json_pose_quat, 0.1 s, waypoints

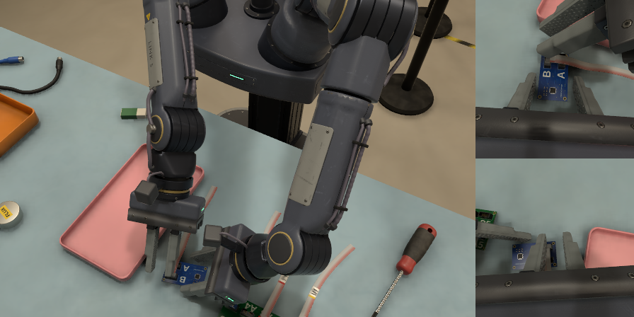R 641 214 42, 63 23 -74, 35 -94 0, 22. L 614 258 16, 25 -66 -71, -94 -35 0, 49. Camera 827 485 719, -51 -33 -79, -54 84 0
{"right": {"position": [0.641, 0.214, 0.042], "rotation": [0.063, -0.919, -0.165, -0.354], "gripper": 0.022}, "left": {"position": [0.614, 0.258, 0.016], "rotation": [0.219, 0.759, -0.526, 0.314], "gripper": 0.049}}

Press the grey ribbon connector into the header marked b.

{"right": {"position": [0.642, 0.214, 0.041], "rotation": [0.068, -0.919, -0.163, -0.353]}, "left": {"position": [0.615, 0.259, 0.014], "rotation": [0.219, 0.760, -0.526, 0.312], "gripper": 0.052}}
